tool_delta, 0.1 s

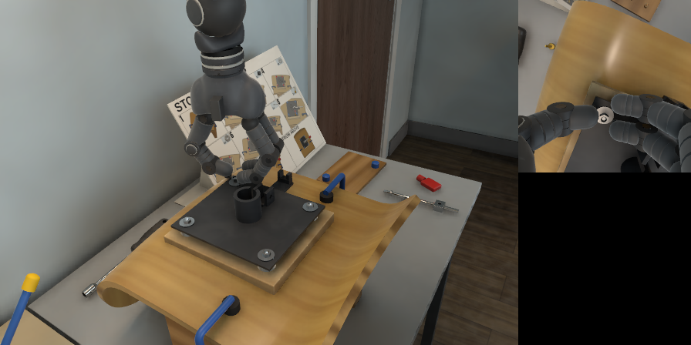R -62 391 602, 1 100 0, 96 -1 -27, 11, tips 0 -18 159, 15 15 160, -15 16 160. Base. Camera 625, -4 54 84, 100 7 0

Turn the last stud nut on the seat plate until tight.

R499497501500500450501t500500500i500500500m500500500 B500500500
